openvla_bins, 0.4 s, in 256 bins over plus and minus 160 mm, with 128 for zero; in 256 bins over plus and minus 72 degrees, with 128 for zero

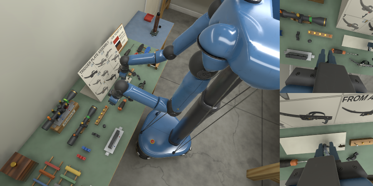R -134 -110 1371, -13 53 84, 31 -78 54, 22. L -176 59 1083, -34 42 84, 39 -75 53, 12. Base. Camera 1150, 12 -54 -84

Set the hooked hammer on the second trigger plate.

176 129 122 140 85 65 42 128 128 128 128 128 128 34 128 128 128
